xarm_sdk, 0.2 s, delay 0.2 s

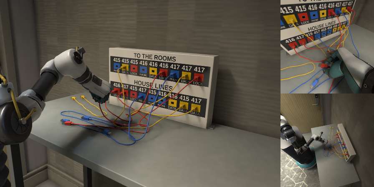R 409 -342 950, 50 22 -84, 25 -96 -10, 3, tips 15 33 124, 16 57 125, 7 45 63, -11 43 56, -22 42 51. Base. Camera -435 -649 1219, 95 16 -26, 18 -98 3
arm.set_servo_cartesian([408.6, -341.8, 950.0, -172.9, -32.4, 10.7])
arm.set_gripper_position(28)
arm.move_thumb(15.4, 33.1, 123.8)
arm.move_index(15.8, 57.2, 125.4)
arm.move_middle(6.7, 45.5, 62.8)
arm.move_ring(-10.5, 42.8, 55.8)
arm.move_little(-22.0, 41.8, 50.9)
base.move(0.0, 0.0, 0.0)

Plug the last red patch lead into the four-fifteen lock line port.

arm.set_servo_cartesian([420.8, -370.1, 957.0, -175.6, -36.3, -14.2])
arm.set_gripper_position(0)
arm.move_thumb(17.5, 51.5, 117.6)
arm.move_index(18.9, 38.3, 117.5)
arm.move_middle(6.7, 45.4, 62.6)
arm.move_ring(-10.7, 43.0, 55.4)
arm.move_little(-21.5, 41.9, 51.1)
